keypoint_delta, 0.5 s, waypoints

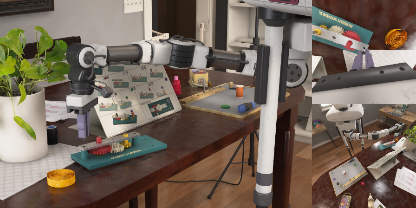R -212 484 1410, -2 100 1, -30 0 -96, 10. Base. Camera 583, 0 27 96, 100 1 0

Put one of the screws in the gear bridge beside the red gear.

R500507500497500490503500508 B500500500
